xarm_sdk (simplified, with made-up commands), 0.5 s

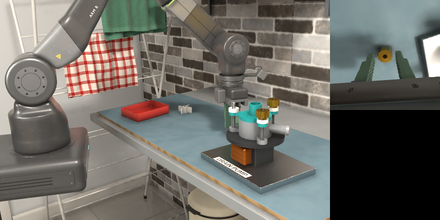R 582 5 44, 0 0 -100, 7 -100 0, 37. Camera 257 -953 408, 13 95 -29, 99 -16 -6
arm.set_servo_cartesian([582.1, 5.3, 44.4, 180.0, 0.2, 4.3])
arm.set_gripper_position(289)

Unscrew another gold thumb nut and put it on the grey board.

arm.set_servo_cartesian([580.0, -31.9, 120.9, 179.9, 0.1, -15.0])
